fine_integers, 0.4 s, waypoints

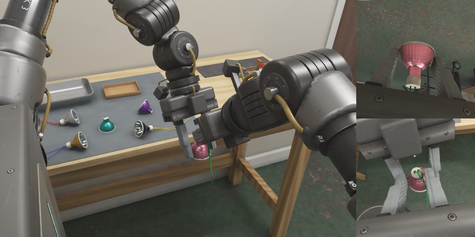R 424 270 197, -11 70 -71, 99 16 0, 27. L 422 287 145, 9 -49 -87, 99 17 0, 49. Camera 176 -202 584, 31 77 -55, 93 -36 1
42401,27040,19724,-16010,-18773,-6631,2711,42223,28725,14519,17407,20645,-4645,4864

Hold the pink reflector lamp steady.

43512,20588,28015,-16014,-18775,-6612,2711,41551,31682,14841,17412,20654,-4643,3916
